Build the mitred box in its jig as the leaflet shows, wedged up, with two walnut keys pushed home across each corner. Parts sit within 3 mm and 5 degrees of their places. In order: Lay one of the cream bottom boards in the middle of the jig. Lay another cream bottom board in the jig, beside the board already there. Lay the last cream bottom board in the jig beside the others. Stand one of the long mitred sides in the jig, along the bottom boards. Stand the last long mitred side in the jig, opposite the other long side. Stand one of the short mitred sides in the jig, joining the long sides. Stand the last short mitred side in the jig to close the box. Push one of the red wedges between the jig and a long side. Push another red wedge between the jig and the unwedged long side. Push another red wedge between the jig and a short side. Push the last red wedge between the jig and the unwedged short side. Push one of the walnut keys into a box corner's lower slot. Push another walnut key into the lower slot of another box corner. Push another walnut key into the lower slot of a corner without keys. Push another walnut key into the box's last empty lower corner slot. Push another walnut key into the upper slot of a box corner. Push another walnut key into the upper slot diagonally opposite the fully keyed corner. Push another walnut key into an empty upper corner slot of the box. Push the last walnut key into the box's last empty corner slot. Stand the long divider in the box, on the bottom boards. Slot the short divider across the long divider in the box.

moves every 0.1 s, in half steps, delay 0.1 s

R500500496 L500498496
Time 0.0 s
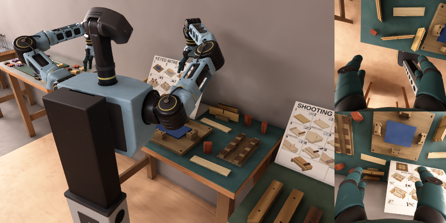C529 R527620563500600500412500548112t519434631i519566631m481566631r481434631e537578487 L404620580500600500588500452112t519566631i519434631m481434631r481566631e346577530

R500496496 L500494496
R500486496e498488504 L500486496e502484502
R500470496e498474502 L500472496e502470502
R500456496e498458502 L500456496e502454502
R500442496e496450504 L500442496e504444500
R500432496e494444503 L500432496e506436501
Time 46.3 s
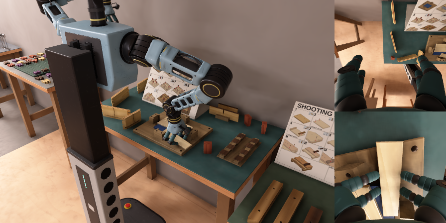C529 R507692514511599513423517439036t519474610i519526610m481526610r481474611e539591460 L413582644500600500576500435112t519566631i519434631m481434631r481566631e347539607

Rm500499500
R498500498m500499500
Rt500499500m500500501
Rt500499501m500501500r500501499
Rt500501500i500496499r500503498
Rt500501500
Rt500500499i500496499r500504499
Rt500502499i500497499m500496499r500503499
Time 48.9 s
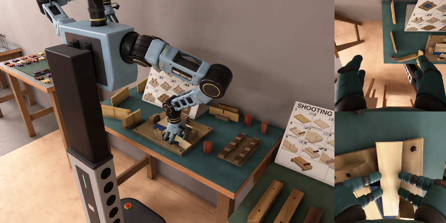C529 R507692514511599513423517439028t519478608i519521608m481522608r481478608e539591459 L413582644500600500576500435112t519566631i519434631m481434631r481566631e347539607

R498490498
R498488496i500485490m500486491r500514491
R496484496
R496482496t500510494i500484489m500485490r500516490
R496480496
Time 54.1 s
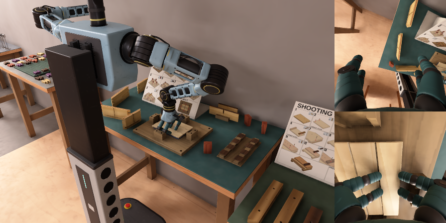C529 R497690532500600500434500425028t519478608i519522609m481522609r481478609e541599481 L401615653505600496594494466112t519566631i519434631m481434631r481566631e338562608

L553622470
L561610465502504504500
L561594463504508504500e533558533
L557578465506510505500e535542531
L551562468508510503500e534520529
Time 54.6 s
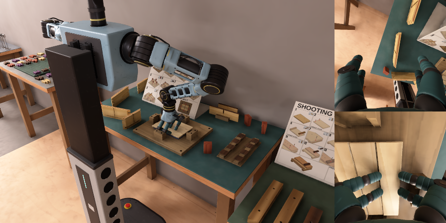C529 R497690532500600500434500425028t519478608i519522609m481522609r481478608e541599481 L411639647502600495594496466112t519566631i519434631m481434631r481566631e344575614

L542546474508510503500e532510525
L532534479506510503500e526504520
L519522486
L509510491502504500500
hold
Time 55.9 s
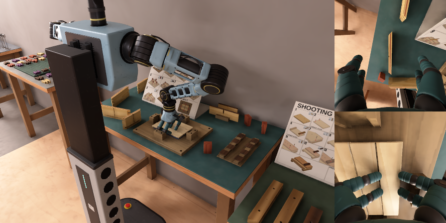C529 R497690532500600500434500425028t519478608i519522609m481522609r481478608e541599481 L419648643500600500591500460112t519566631i519434631m481434631r481566631e349576618

hold
hold
Rt500509496i500485490m500487492r500514492 L498508498t500497500i500504500m500504500r500496500
Rt500504498i500493496m500494497r500506497 L498518498t500488500i500512500m500512500r500488500
Rt500499500i500501500m500501500r500499500 L500524498t500488500i500512500m500512500r500488500
R498500496i500502500m500502500r500498500 L500526498t500489500i500511500m500511500r500489500
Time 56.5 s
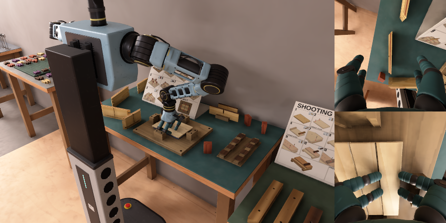C529 R497690532500600500434500425028t519478608i519522609m481522609r481478609e541599481 L419649643500600500591500460107t519561631i519438631m481438631r481562631e349576618

Rt500499500 L500526496502500500500t500489500i500511500m500511500r500489500
R497500494 L498526498t500489500i500511500m500511500r500489500
R497498494 L498526498t500489500i500511500m500511500r500489500
R501488492500498498500 L498526498t500489500i500511500m500511500r500489500
R516458481500486498500 L500526496t500489500i500511500m500511500r500489500
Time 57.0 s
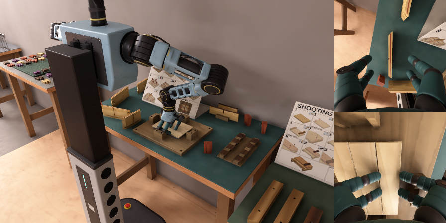C529 R497690532500600500434500425030t519477608i519523609m481522608r481476608e541599481 L419655643500600500591500460071t519543631i519455631m481455631r481545631e350578618

R539428465502468498500m500502501e517436445 L500526496t500489500i500511500m500511500r500489500
R570420440500442500500 L500528496t500488500i500512500m500512500r500488500
R594430418500422500500t500499501 L498526498t500488500i500512500m500512500r500488500
R609442405500408500500i500501501 L500524498t500494500i500511500m500511500r500489500
R615446400500400500500r500499501 L500522498t500496499i500506499m500506499r500494499
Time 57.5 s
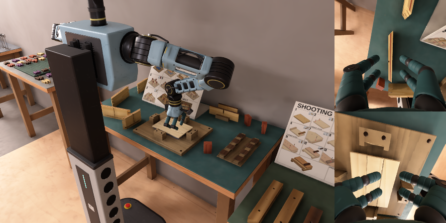C529 R506678524500600500457500410031t519477608i519523609m481524609r481476608e543586468 L419661643500600500591500460037t519525632i519472632m481472632r481528632e351580619

R617448400500398500500 L498520498t500496499i500504499m500504499r500496499
R617448398500398500500 L498520498t500499500
R619448398500398500500 L498518498i500501500m500501500r500499500
R619448398500398498500e413464412 L498518498
R619448398500398498500e422474433 L498518500
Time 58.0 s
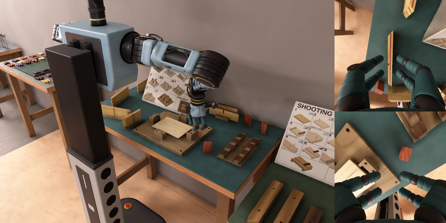C529 R530668504499600501526501404032t519476609i519524610m481524609r481475609e529572438 L419665643500600500591500460026t519521631i519478631m481478631r481522631e352581619

R613452401500404498500 L498518500
R581464429500430500500 L500516500
R544480460 L500516498
L500518498
R505498494498496498500 L498518500
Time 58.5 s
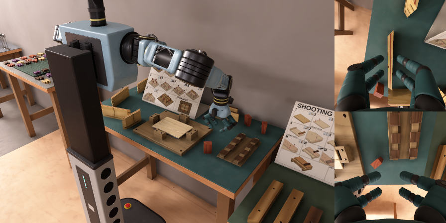C529 R550659487499600501575501434032t519476609i519524610m481524609r481475609e517568428 L419669643500600500591500460026t519521631i519479631m481479631r481521631e353583620

L498518500
L496516500
hold
L498506498
hold
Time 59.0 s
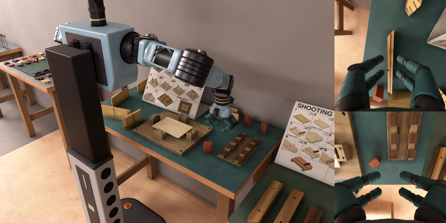C529 R551659486500600500576500435032t519476609i519524610m481524609r481475609e517567428 L419673643500600500591500460026t519521631i519479631m481479631r481521631e354584620

R498498500
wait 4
L498498500
hold
hold
L498520500500500502500
L498538498
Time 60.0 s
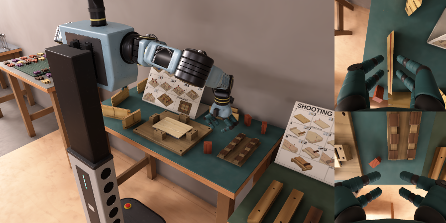C529 R551659487500600500576500435032t519476609i519524610m481524609r481475609e517567428 L419673643500600500591500460026t519521631i519479631m481479631r481521631e354584620

L498548498
L498544498
L498530498
hold
hold
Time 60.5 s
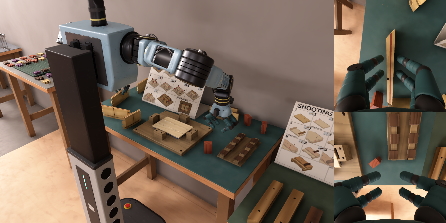C529 R551659487500600500576500435032t519476609i519524610m481524609r481475609e517567428 L419681643499600500591501460026t519521631i519479631m481479631r481521631e357588621

hold
hold
Lt500495500i500505500m500505500r500495500
hold
Lt500494500i500505500m500505500r500495500
Lt500495500i500505500m500505500r500495500
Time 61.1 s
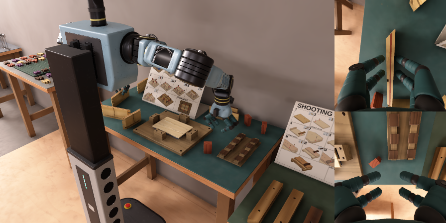C529 R551659487500600500576500435032t519476609i519524610m481524609r481475609e517567428 L419682643499600500591501460020t519518631i519482631m481482631r481518631e357588621

Lt500495500i500505500m500505500r500495500
Lt500494500i500505500m500505500r500495500
Lt500499500i500501500m500499500r500495500
Lt500496498i500505498m500505498r500495498
Lt500491495i500514493m500515493r500488494
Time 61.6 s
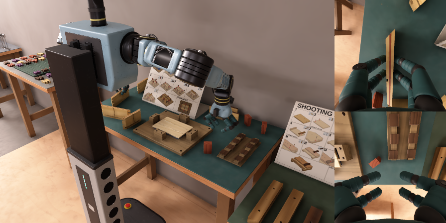C529 R551659487500600500576500435032t519476609i519524610m481524609r481475609e517567428 L419681643499600500591501460011t519513632i519486632m481485632r481513631e357588621

Lt500485493i500523489m500523489r500481490
L498496500t500485493i500523488m500523488r500479489
L498488498i500522489m500522489
R498500498 L509476489500518500500
L527468472500548500500e505488506
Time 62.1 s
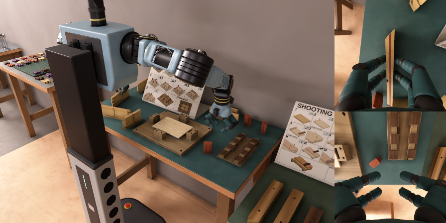C529 R551659487500600500576500435032t519476609i519524610m481524609r481475609e517567428 L419681643499600500591501459008t519511631i519487631m481487630r481512631e357587620

L542464457500578500500
L553460448500594500500
L557460445498600500500
L557462445498602500500
L557466445498602500500
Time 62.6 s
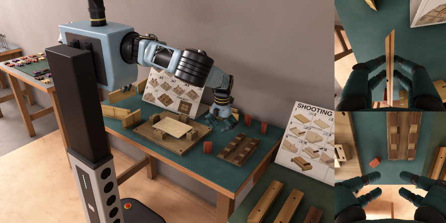C529 R551659487500600500576500435032t519476609i519524610m481524609r481475609e517567428 L427674635499600501561501421008t519511631i519487631m481487630r481512631e359587622

L559468443498602500500
L559472443498602500500e547506516
L559476441500602500500e553500519
L561478441500602500500e557504517
L561480441500600500500e561506515
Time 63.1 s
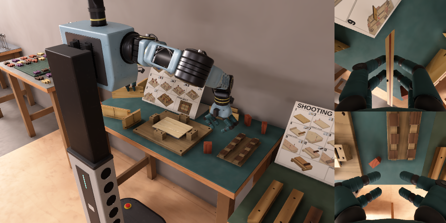C529 R551659487500600500576500435032t519476609i519524610m481524609r481475609e517567428 L441667622500600501484501401008t519511631i519487631m481487630r481512630e370588626

L562482439498600500500e565508512
L560482439498602500500e567506510
L562482439498602500500e572504508
L561482441500602500500e574502506
L561482441500602500500e576498505
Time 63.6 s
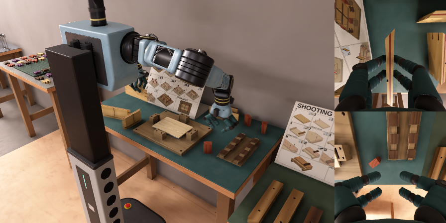C529 R551659486500600500576500435032t519476609i519524610m481524609r481475609e517567428 L453664611500600500427500431008t519511631i519487631m481487630r481512631e381589628

L561482441500602500500
L559480441498602500500
L560480439498602500500
L559480441498602498500
L560482439500602498500
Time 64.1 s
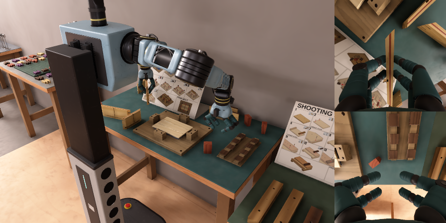C529 R551659486500600500576500435032t519476609i519524610m481524609r481475609e517567428 L466661599499600500400499498008t519511631i519487631m481487630r481512630e397589628

L559482441500600498500e582488481
L561482441500602498500e582486477
L561482441500602500500e581486473
L561480441500602500500e579486469
L560484439500602500500e577486465
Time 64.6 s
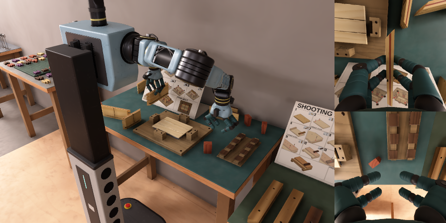C529 R551659486500600500576500435032t519476609i519524610m481524609r481475609e517567428 L481657586499600500429500571008t519511631i519487631m481487630r481512631e418586622

L559486441498602498500
L559492441498602498500
L559498441500602498500
L559506441500602498500
L559512441500602498500
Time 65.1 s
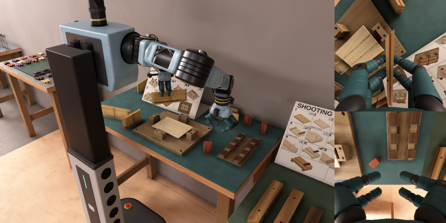C529 R551659486500600500576500435032t519476609i519524610m481524609r481475609e517567428 L493655575499600500487500599008t519511631i519487631m481487630r481512631e430585615

L557518441500600498500t500487494i500522489
L557522443500596498500
L546534452500582498500
L531550469498556498500e530520450
L516552483498532498500
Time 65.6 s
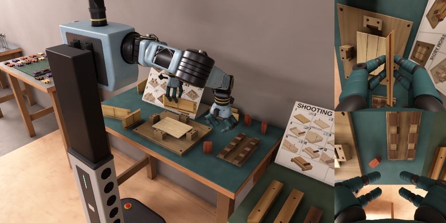C529 R551659486500600500576500435032t519476609i519524610m481524609r481475609e517567428 L505660563498600500554501584008t519511630i519487631m481487630r481512631e442587602

hold
L498516500
L496504500
hold
hold
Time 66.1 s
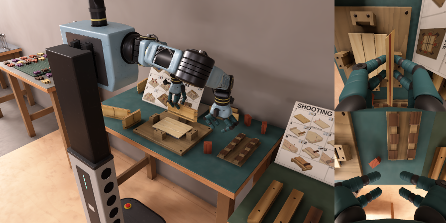C529 R551659486500600500576500435032t519476609i519524610m481524609r481475609e517567428 L507666561499600499565501576008t519511630i519487631m481487630r481512631e444590598

L496502500500500496500
L494508501
L494518501500502496500
L496528502
L496536500
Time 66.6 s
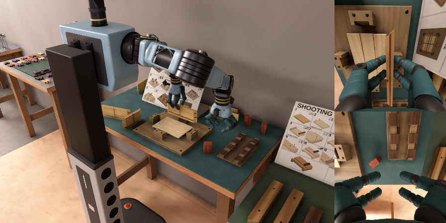C529 R551659486500600500576500435032t519476609i519524610m481524609r481475609e517567428 L507668561501600500566500576008t519511630i519487631m481487630r481512631e443591599

L498538500
L496534500
L496528500
L496522500
L496516500
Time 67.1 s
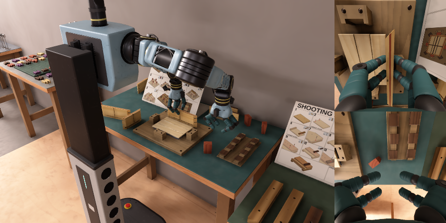C529 R551659486500600500576500435032t519476609i519524610m481524609r481475609e517567428 L507675561501600500566500575008t519511630i519487631m481487630r481512631e443594597

hold
L498502500
hold
hold
L496500498
hold
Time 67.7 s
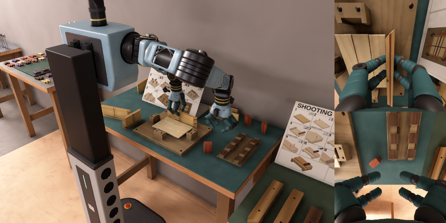C529 R551659486500600500576500435032t519476609i519524610m481524609r481475609e517567428 L507677561501600500566499575008t519511630i519487630m481487630r481512630e443595596

L494498495
L493498493498500502500
L493500493496500504500
L493500493494500505500
L493498493494500505500
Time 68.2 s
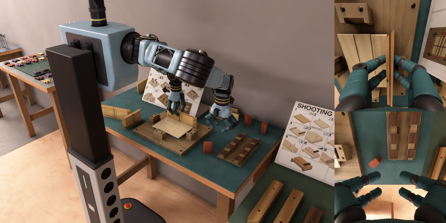C529 R551659486500600500576500435032t519476609i519524610m481524609r481475609e517567428 L506677560500600499566501575008t519511630i519487630m481487630r481512630e443596596

L493498493
L492498495496500502500
hold
hold
hold
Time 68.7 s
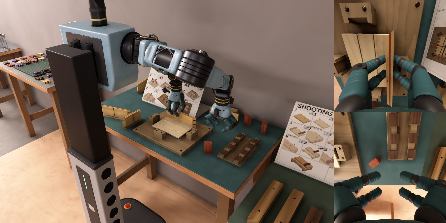C529 R551659486500600500576500435032t519476609i519524610m481524609r481475609e517567428 L506677559498600495566505575008t519511630i519487631m481487630r481512630e443596596

L496500500t500494498i500512495m500511496r500489495
L496500500502500500500t500500501i500501500m500499500r500499500
L496498500504500498500t500502500i500498500m500498500r500502500
L498496500504500496500t500504500i500496500m500496500r500504500
L498488500506500495500t500508500i500493500m500493500r500507500
L496472502506500495500i500493500r500507500
L494428501i500496500m500496500e502458524
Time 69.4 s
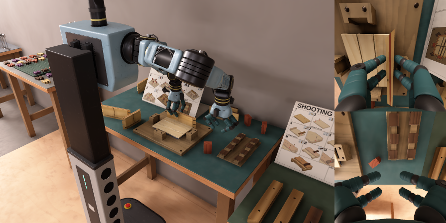C529 R551659486500600500576500435032t519476609i519524610m481524609r481475609e517567428 L506677559499600498566502575018t519516631i519483631m481483631r481516631e443596596

L488392503502498496500e499438538
L449402514502494498500e475444562
L401438526500490500500e445462581
L360478538500486502500
L342498544498484502500
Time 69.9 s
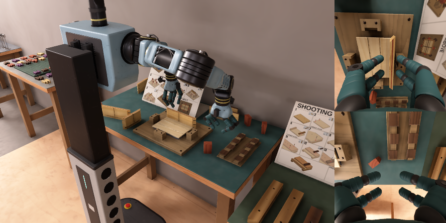C529 R551659486500600500576500435032t519476609i519524610m481524609r481475609e517567428 L499661561502600501564498577026t519521631i519479631m481479631r481521631e439586606

L331508545498482504500
L331512545500482504500
L331514549500482504500
L333514552500482504500
L331514551500482504500e350484543
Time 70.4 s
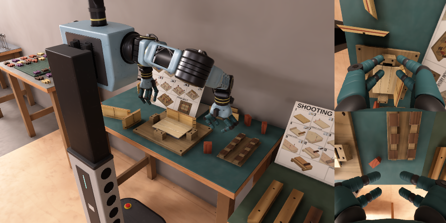C529 R551659486500600500576500435032t519476609i519524610m481524609r481475609e517567428 L467662571502600501554498584026t519521631i519479631m481479631r481521631e415585624

L329514545500482504500
L332516538500482504500
L347522531498484504500
L382538520500488504500e369512483
L425554511e421526481
